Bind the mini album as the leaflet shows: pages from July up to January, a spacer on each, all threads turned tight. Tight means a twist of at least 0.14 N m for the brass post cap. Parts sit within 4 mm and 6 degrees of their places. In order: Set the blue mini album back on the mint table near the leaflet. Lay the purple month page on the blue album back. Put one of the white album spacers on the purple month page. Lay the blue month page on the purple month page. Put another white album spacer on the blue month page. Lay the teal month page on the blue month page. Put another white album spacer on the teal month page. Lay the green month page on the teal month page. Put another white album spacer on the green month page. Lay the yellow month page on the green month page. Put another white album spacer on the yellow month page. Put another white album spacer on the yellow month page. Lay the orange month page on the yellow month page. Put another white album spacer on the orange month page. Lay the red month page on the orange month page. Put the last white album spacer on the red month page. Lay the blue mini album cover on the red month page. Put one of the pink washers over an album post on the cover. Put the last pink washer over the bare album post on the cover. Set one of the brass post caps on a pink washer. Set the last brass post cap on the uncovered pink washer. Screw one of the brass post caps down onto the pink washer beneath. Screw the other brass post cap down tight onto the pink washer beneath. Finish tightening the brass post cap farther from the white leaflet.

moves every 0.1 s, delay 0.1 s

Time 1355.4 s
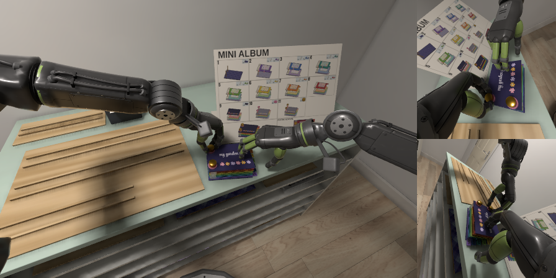C545 R531603334475596510408473528067t515506624i523588625m507588625r490540566l479539559e618562272 L497600343500600497420499440013t516467623i524437625m506439625r490460559l479461554e407529310 E506546

L500497501500532498500t500479492m500512495r500499498l500499498e495529504
L500497501500533499500t500481493i499513495m501510495
L500497501500537499500t499482493i499512495l500499499
Rm499490502 L500497501500540499500t499484494i498511496m501509496r499499499
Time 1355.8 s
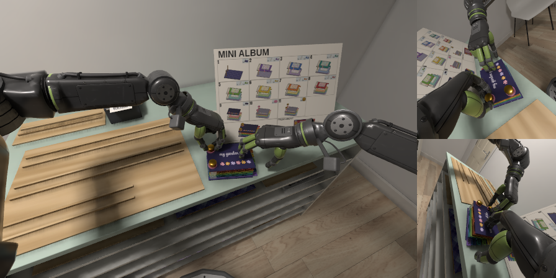C545 R531603334475596510408473528067t515506624i523588625m507588625r490540566l479539559e618562272 L497600343500600497401499485013t516467623i524437625m506440625r491459557l479460552e405540311 E506546

L499497500500544499500t499485495l500499499
L499497500500549499500r499499499e536513515
Rm499489503 L499498500500551500500m499511495r500498499
L499498500501551500500
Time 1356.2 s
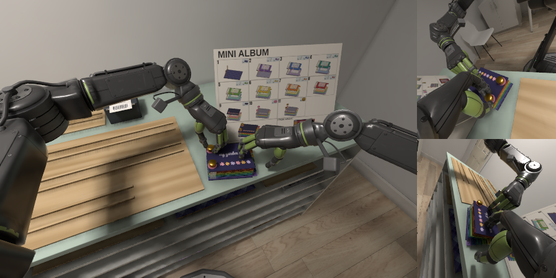C545 R531603334475596510408473528068t515506624i523588625m506588625r490540566l479539559e618562272 L497600343498600497414500551014t515467623i523437625m506439625r490459556l478458551e415549317 E506546

L498498500501551500500t501484494e550500509
L498499500500550500500
L498499500500551500500e551495503
Rm499488502 L498499500501548500500t501482493i499511496e542490499
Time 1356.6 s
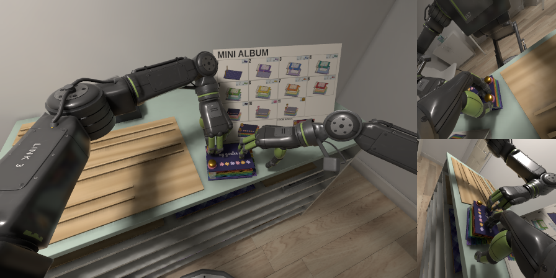C545 R531603334475596510408473528068t515506624i523588625m506589626r490540566l479539559e618562272 L497600343497600499473500596014t514467624i523438625m505439625r490457556l478458551e436551321 E506546

L497499500501531500500t501483494
L497498500500512501500t502480493i499511496m500511495
Rm499487501 Lt503479492
hold
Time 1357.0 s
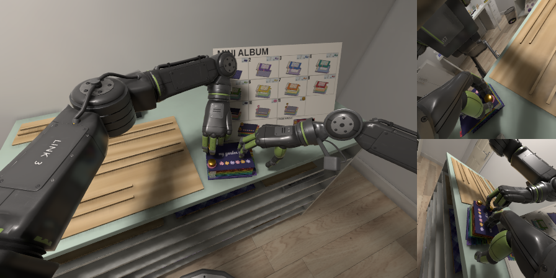C545 R531602334475596510408473528068t515506624i523588625m506589626r490540566l479539559e618562272 L497599343497600501511500599014t513468624i523439624m505440625r490457556l478458551e448548321 E506546

Li498509497
L499500500500500500500
hold
hold
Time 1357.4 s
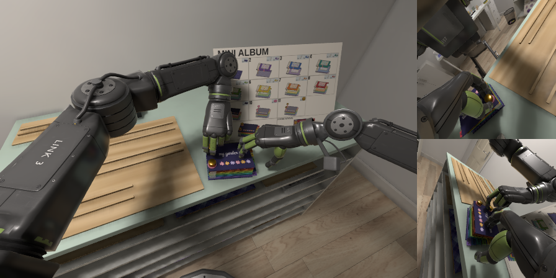C545 R531602334475596510408473528067t515506624i523588625m506588625r490540566l479539559e618562272 L497599343497600500512500599013t513468623i523439624m505440625r490457556l478458551e449548321 E506546

hold
L499500500500500500500
hold
hold
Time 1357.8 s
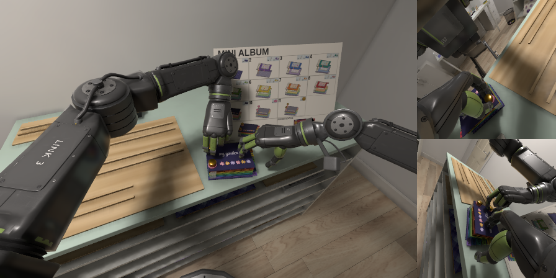C545 R531602334475596510408473528067t515506624i523588625m506588625r490540566l479539559e618562272 L497599343497600500512500599013t514468623i523439625m505440625r490457556l478458551e449548321 E506546

hold
L498499501500495500500t503485496i499507498m500507497
L497498501500488501500t501496499i500502499m500502499
L497498501501472501500t500501500i500499500m500499500
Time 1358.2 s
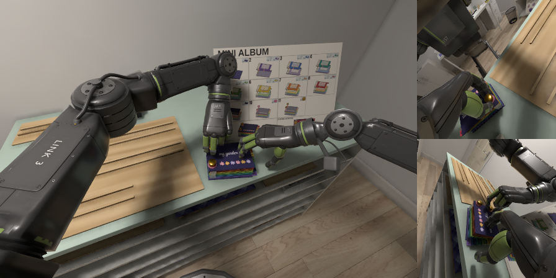C545 R531602334475596510408473528067t515506624i523588625m506588625r490540566l479539559e618562272 L497599343497600500508500600014t514468624i523439625m505439625r490457556l478458551e449548321 E506546

Re497501505 L497498501500457501500t500503500i500496500m500497500e460501501
L498498501499450501500t500504500i500496500m500497500
L499498501499447500500m500499499e448499495
L500499501500447500500i499500500
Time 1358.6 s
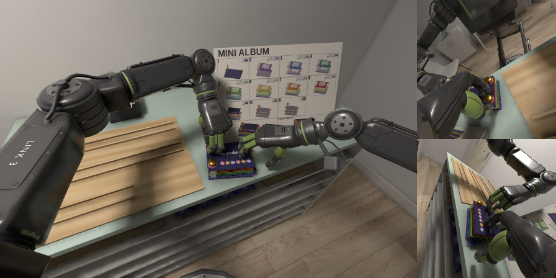C545 R531602334475596510408473528067t515506624i523588625m506588625r490540566l479539559e618561272 L497598343496600499448499585022t513472624i523435625m505435626r490457556l478458551e435549321 E506546

L500499501500447500500i500501500e449492487
L500500500499447500500
L500500500499448500500
Rm500489502 L500500501499453499500e472476485
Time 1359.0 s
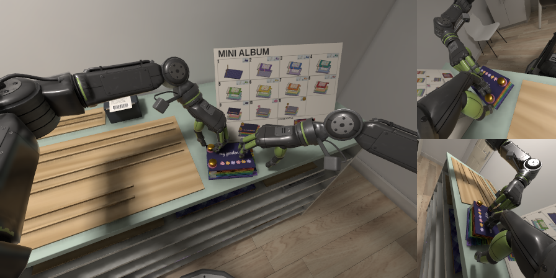C545 R531602334475596510408473528067t515506624i523588625m506588625r490540566l479539559e618561272 L497599343497600497403498524023t513473624i523435625m505435625r490457556l478458551e414546316 E506546

L501500501500459499500
L501500500500462499500e493465489
L501500500499466499500i499502500
L500500500499469500500
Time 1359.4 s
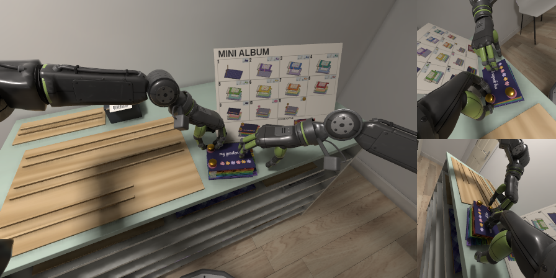C545 R531602334475596510408473528067t515506624i523588625m506588625r490540566l479539559e618561272 L497598344500600497407499464023t513473624i523435625m505435625r490457556l478458551e406533311 E506546

L500501500499469501500i500501500e506484498
L500501500499467501500e501505503
L499501501500463500500e502521508
L499500503500460500500e510516510
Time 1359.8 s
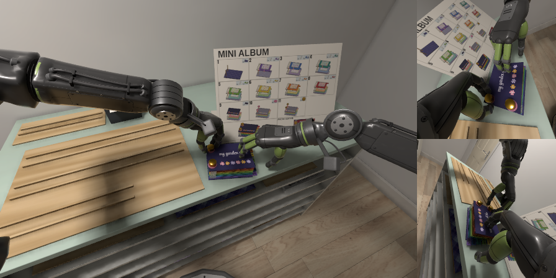C545 R531602334475596510408473528067t515506624i523588625m506588625r490540566l479539559e618561272 L497599343501600497434499425022t513473624i523436625m505435625r490457556l478458551e408527310 E506546

L500500503500455500500i499500499
L500500501500450501500
L501500500499448501500t501500500i500499500m500499500
L500501501499449501500m500498500r500501504l500501503e548495511
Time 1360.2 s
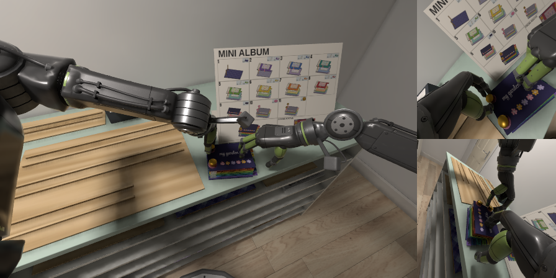C545 R531602334475596510408473528067t515506624i523588625m506588625r490540566l479539559e618561272 L497598343503600500497500400022t513473624i523436624m505435625r490457556l478458551e417531315 E506546

L500501500499449501500t501501500i501498501m501498500e550492507
L500500500499455501500r500503504l501502506
L500500500499474501500t501501500r500502504
Li500499500m500499500l501501504
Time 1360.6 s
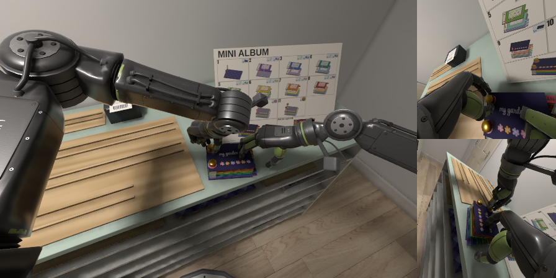C545 R531602334475596510408473528068t515506624i523588625m506588625r490540566l479539559e618561272 L497598343503600502561500421025t514474624i523434625m506433625r490459560l478460555e436529318 E506546

L499501501500499500500r500501503l500500502
Lr500500502l500500502
Lr500500502l500500502
Lr500500502
Lt501499500i500501500m500501500r500500502
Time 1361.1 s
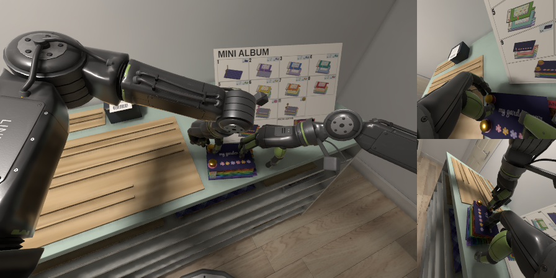C545 R531602334475596510408473528068t515506624i523588625m506588625r490540566l479539559e618561272 L497599343503600502563500423026t514474624i523433625m506432625r490460564l479461559e438530319 E506546

Lt501497500i500504500m500504500
L499500501500502500500
L500500501500506500500t500497500i500504500m500504500
L500500501500511500500t500502500i500504500m500504500
L499500501500523499500t500501500i500499500m500499500e480496497
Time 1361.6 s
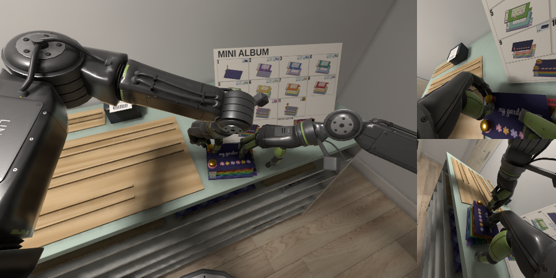C545 R531602334475596510408473528068t515506624i523588625m506588625r490540566l479539559e618561272 L497599343503600502560500420020t515472624i523437625m506436625r490460566l479461560e438530318 E506546

Rm499488502 L499500501500539499500t501487497i499505498m500505498r500499499l500500499
L498500501500548499500t503470489i498513495m500512494r500500497l501500497e456498491
L499500501500550499500t505461482i497519492m499518491
L499499502500550499500m499516492r500500497
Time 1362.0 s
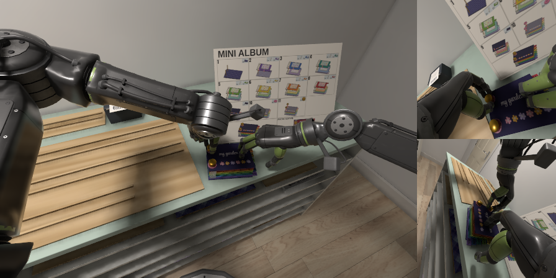C545 R531602334475596510408473528068t515506624i523588625m506588625r490540566l479539559e618561272 L497599343503600500512499401015t516469623i523439624m506439624r490460565l479461559e424528316 E506546

L499499502501550499500t503466483i497519492m499517492r500500497l501500498e461507487
L499499502501545499500t502467485i498519493m500516493r500500497l500500498e472500488
Rm500488502 L500499502500540499500t502470486i498518493m500515493r500500497l500500498e483497491
L500499501500536499500t501473489i498516495m500513494r500500497l500500498
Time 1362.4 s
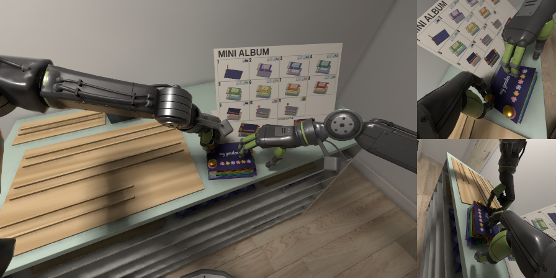C545 R532602334475596510408473528067t515506624i523588625m506588625r490540566l479539559e618561272 L497599343502600498443499418013t517467623i523438625m506439624r490460561l479461556e409530311 E506546

L500498501500534499500t501476491i497513496m499512495l500499498
L500498501500533499500t501480493i497512496m499510496r500499498l500499498
L500498501500533499500t501483494i498510496m499509496l500499498e496533505
L500498501500536499500t501486495m500508496r499499498e500549508
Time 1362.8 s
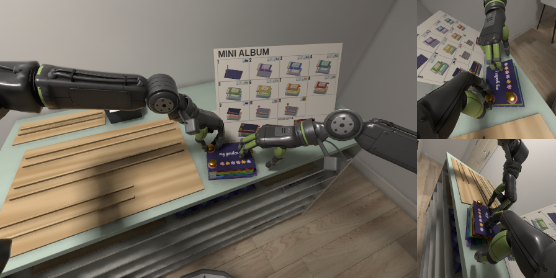C545 R531602334475596510408473528067t515506624i523588625m507588625r490540566l479539559e618561272 L497599343501600497410499457013t515467624i524438625m506439625r491460558l479460553e405534310 E506546

L499498501500541499500t500487496i499509497m500507497r499499499l500499499e510549510
L499499501501545499500t500486495l500499499
L499498501501548499500t501484495i498511497m500509496r500498499
L499498501501550500500t501483494i498512496m500510495
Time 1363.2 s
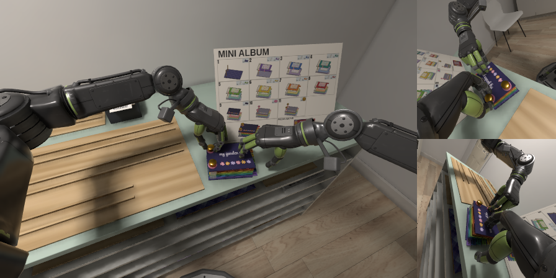C545 R531602334475596510408473528067t515506624i523588625m507588625r490540566l479539559e618561272 L497599343499600497401500516014t515467624i524438625m506438625r490459557l478459552e409552314 E506546

L499499500501551500500t502482494m500511495
L499499500501550499500t502483494e547494511
L498499500501550499500t502485495i498510496m500509496
L498499500501551500500t501489497i498507498m500507497e550491505
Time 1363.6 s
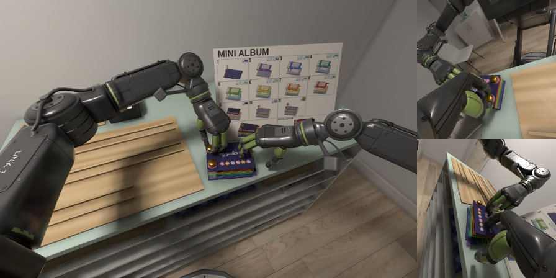C545 R531602334475596510408473528068t515506624i523588625m507588625r490540566l479539559e618561272 L497599343498600498439500579014t515467624i524439625m506439625r490457556l478459551e428554320 E506546

Re497501505 L498500500501551500500e548485502
L498500500500541500500t502488496i498507498e536481499
Rm499487501 L498499500500520501500
L498499500500506501500
